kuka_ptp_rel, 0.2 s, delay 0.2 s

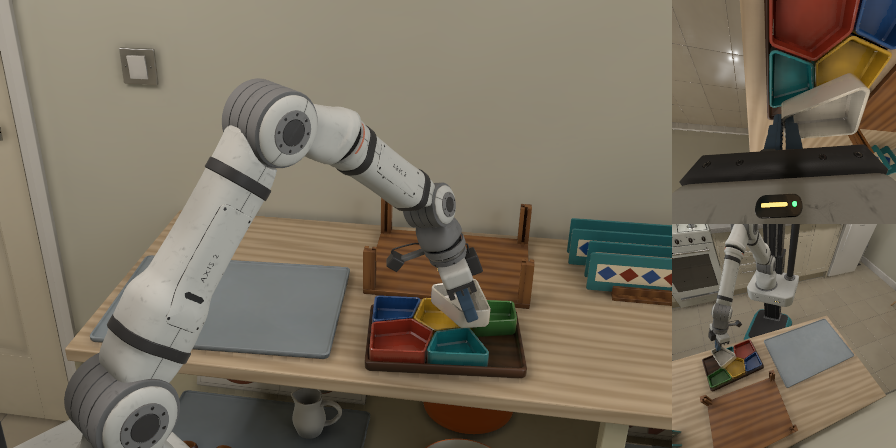R joints 2 33 98 -22 34 54, 676 -72 115, 27 -23 -93, 63 78 0, 4. Torso joints 435. Camera -283 -778 888, 60 66 -46, 73 -68 -1

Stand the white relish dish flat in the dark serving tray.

PTP_REL {A1 0.71, A2 1.73, A3 -0.90, A4 -0.72, A5 -0.49, A6 1.38}
GRIP(0.0)
